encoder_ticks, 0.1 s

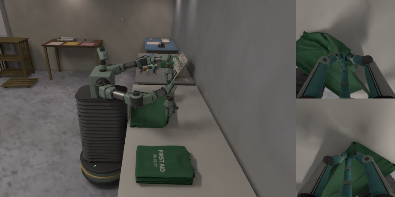R joints 93 40 -85 73 131 -120 -106, 591 -307 102, 0 0 -100, -100 0 0, 3, tips 0 -3 147, 6 11 146, -6 12 146. L joints 101 26 -82 61 134 -126 -100, 635 214 189, 8 0 -100, 100 0 8, 2, tips 0 9 146, 6 -7 145, -5 -7 145. Torso joints 260. Base. Camera 393 -1780 983, 2 90 -44, 100 -1 2
3107,2508,1086,2878,3540,680,837,3,0,-3,147,6,11,146,-6,12,146,3194,2343,1111,2744,3577,613,912,2,0,9,146,6,-7,145,-5,-7,145,260,0,0,2048

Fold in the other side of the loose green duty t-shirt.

3114,2515,1083,2892,3549,674,848,0,0,19,133,1,0,141,-1,0,141,3213,2345,1102,2759,3602,601,935,0,0,-6,137,0,0,141,0,-1,141,261,0,0,2048
